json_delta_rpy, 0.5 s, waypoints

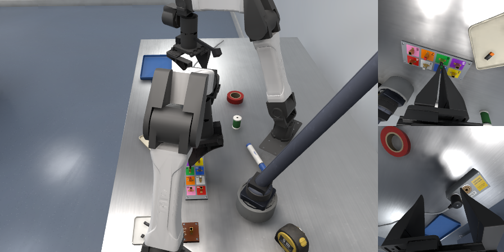R 398 -294 116, 0 0 -100, 5 100 0, 75. L 206 6 41, -20 7 -98, 63 -75 -18, 5. Camera -146 482 687, 45 -60 -66, -80 -60 0

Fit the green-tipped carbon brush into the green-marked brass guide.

{"left": {"position": {"x": 0.1, "y": 5.7, "z": -9.2}, "rotation": {"roll": -13.5, "pitch": 0.5, "yaw": -0.4}, "grip": 0.00}}
